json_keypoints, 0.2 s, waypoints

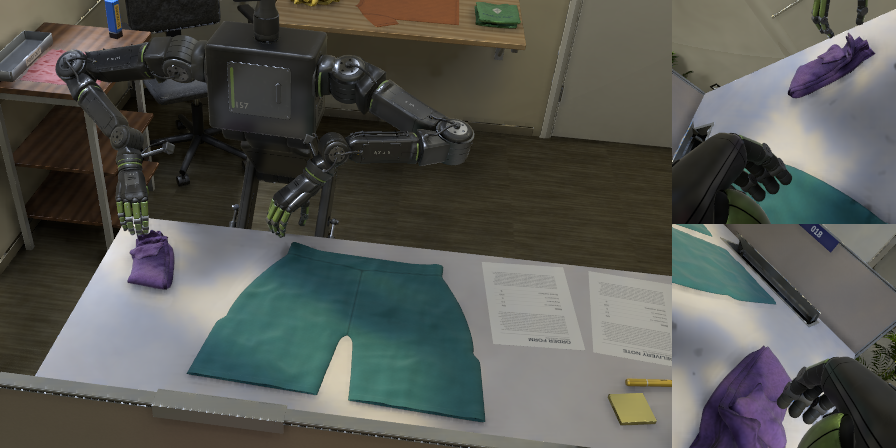R 351 -240 810, 23 11 -97, 88 40 25, 50, tips 15 14 124, 21 80 125, 4 79 125, -12 80 122, -27 82 109. L 359 140 885, 0 1 -100, -58 81 0, 49, tips 15 -15 124, 21 -79 125, 4 -79 125, -12 -79 122, -27 -81 110. Base. Camera 1849 489 2027, -79 -12 -60, -18 98 4
{"right": {"points": [324.1, -253.9, 926.3, 320.0, -254.4, 801.3, 382.2, -226.5, 819.0], "thumb": [15.2, 14.2, 124.2], "index": [20.6, 79.9, 125.0], "middle": [4.2, 79.3, 125.3], "ring": [-12.1, 80.2, 121.8], "little": [-27.4, 81.6, 109.0]}, "left": {"points": [358.8, 139.5, 1005.3, 339.2, 168.4, 885.4, 379.6, 112.1, 885.2], "thumb": [15.2, -14.7, 124.4], "index": [21.2, -79.2, 125.2], "middle": [4.2, -78.9, 125.0], "ring": [-12.3, -78.9, 121.7], "little": [-27.4, -80.7, 109.7]}, "base": [0.0, 0.0, 0.000]}

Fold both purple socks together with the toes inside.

{"right": {"points": [323.8, -253.3, 913.5, 319.8, -253.8, 788.5, 381.8, -226.0, 806.2], "thumb": [15.1, 14.4, 124.2], "index": [20.4, 80.5, 125.1], "middle": [4.4, 79.7, 124.7], "little": [-27.9, 82.3, 109.7]}, "left": {"points": [358.8, 139.5, 1005.4, 339.1, 168.4, 885.4, 379.6, 112.0, 885.3], "thumb": [15.2, -14.1, 124.5], "index": [21.3, -79.1, 125.3], "middle": [4.2, -78.8, 125.0], "ring": [-12.3, -79.1, 121.7], "little": [-27.9, -80.2, 109.6]}, "base": [-0.1, -0.2, 0.000]}
